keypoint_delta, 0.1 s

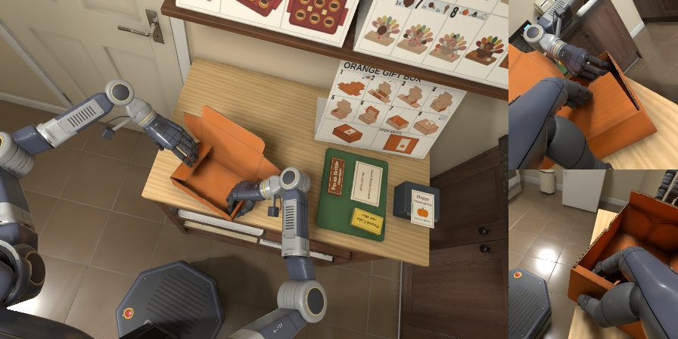R 32 933 207, -21 90 -38, -93 -7 37, 2, tips 23 40 123, 26 59 126, 4 55 124, -12 53 120, -28 52 109. L -162 852 360, 19 97 -14, -84 24 50, 96, tips 15 12 123, 21 -105 124, 4 -105 125, -12 -107 121, -28 -104 102. Base. Camera 1876, 9 93 35, 100 -9 0

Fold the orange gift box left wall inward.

R500508499497501501506502498t497528486i494479491m500493497r500498499l500500500 L509526496495500487496498489t500500500i500500500m500497500r500500500l500500501 B500500500
